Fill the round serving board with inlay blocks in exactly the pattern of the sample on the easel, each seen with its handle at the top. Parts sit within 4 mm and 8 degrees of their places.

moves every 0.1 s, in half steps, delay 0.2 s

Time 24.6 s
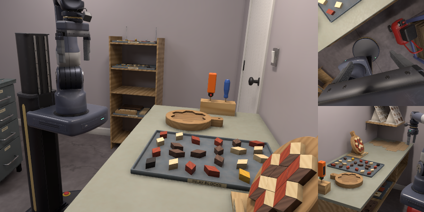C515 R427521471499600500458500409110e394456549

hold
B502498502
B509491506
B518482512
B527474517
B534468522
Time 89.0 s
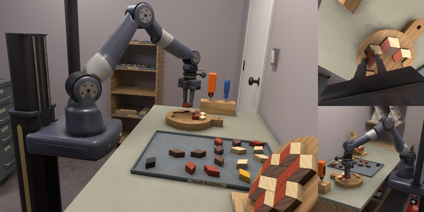C515 R542580557500600500573500432027e481478516

R500502503500496500500
hold
hold
hold
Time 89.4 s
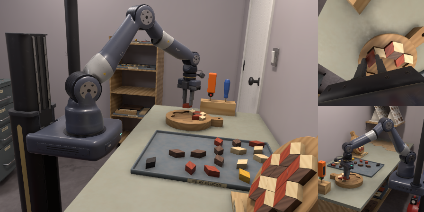C515 R542581559500600500576500435027e481479517

hold
hold
hold
R498498497
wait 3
R499504498
R499508498
R499514498
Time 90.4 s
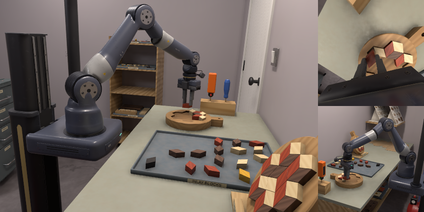C515 R542581559500600500576500435027e481479517

R499516498
R502514496
R504510495
R502510496
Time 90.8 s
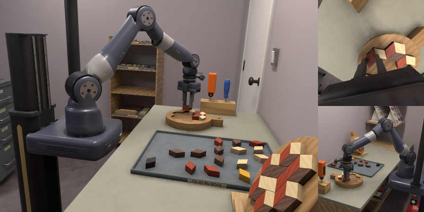C515 R543584558500600500576500435027e482480518

R499512498500500500510
R499508498500500500504
hold
hold
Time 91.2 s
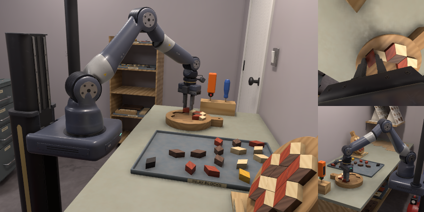C515 R543587558500600500576500435032e483481518

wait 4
R498486497
R496474491500500500512
R492474469500504500500
R489482444500508500500
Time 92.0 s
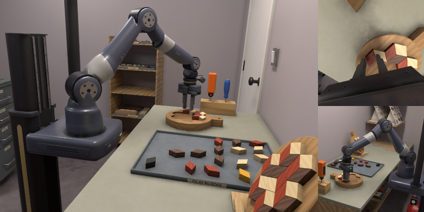C515 R543586558500600500576500435031e483481518

R484488420500510500500
R481492405500514500500
R478496395500516500500
R478498395500514500500
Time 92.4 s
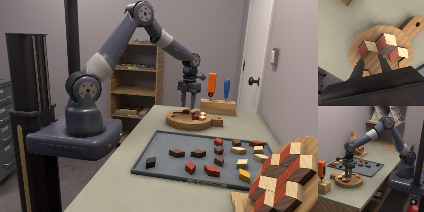C515 R540582544500600500572500431043e478473509

R478498395500514500500
R478500395500514500500
R478500395500514500500
R479498392497516500500
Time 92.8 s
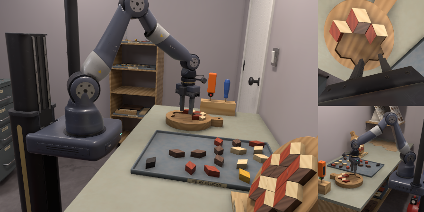C515 R536581522500600501564501423043e474467498

R478498395497516500500
R478500395500514500500
R479500392500514500500
R480498394498516501500
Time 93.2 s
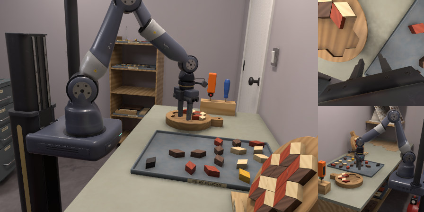C515 R532581502500600500556500417043e470465490

R480500394498516501500
R480500394497514500500
R480502394497514500500
R480506396500514500500
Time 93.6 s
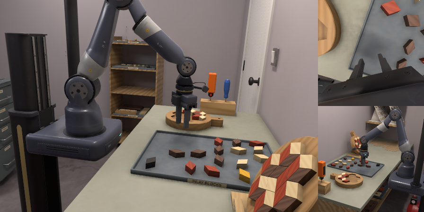C515 R527582479500600501546501411043e467463481

R482512407500514500500
R486514422497514500500
R490518441497514500500
R491520460498512501500
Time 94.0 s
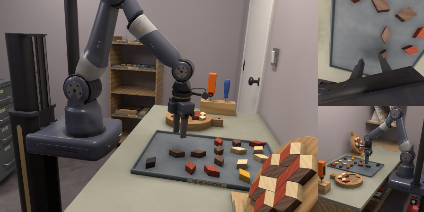C515 R522583457500600501536501407043e466463473

R495518479
R499514491500504500500
hold
hold
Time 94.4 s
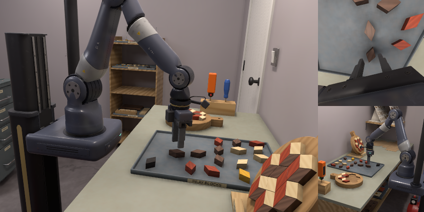C515 R520587447500600500529500404043e468465468

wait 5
R498500501
hold
R500500500
hold
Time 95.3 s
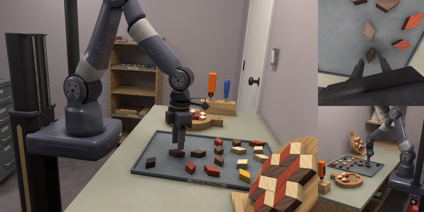C515 R520588447500600500528500404043e469465468

hold
R498516501500502500500
R497530502500504500500
R497528502
R497518500
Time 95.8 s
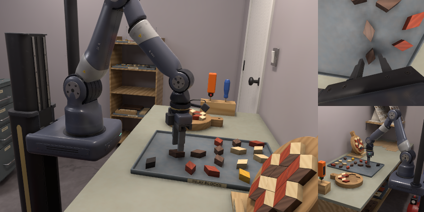C515 R520592448500600500526500404043e471466467

R499510498
hold
hold
R498498501500500500460
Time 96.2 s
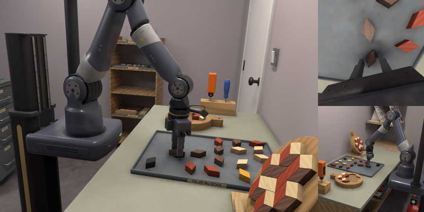C515 R520594448500600500526500403043e473467466

R498498501500500500460
R498500501500500500460
R499500498
hold
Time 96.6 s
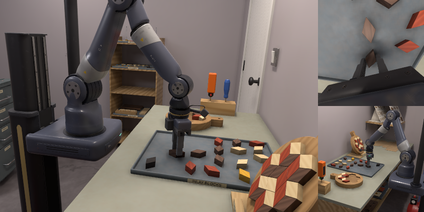C515 R520594448500600500526500403028e473467466

hold
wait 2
R500486500
R498470501
R499454506499502498500
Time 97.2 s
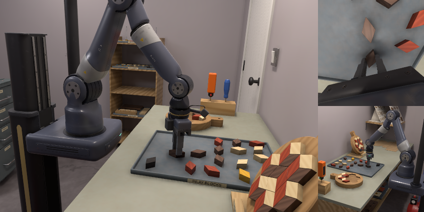C515 R520593448500600500526501403027e472467466

R501444514500506500500
R506446543500508500500
R513456572500510500500
R517472592501510502500
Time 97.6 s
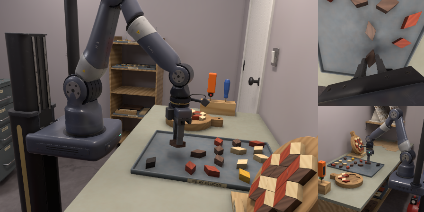C515 R521584450500600500523500403027e467464469

R518484600503510500500
R518494603502512499500
R518498600502512499500
R518500600503510500500
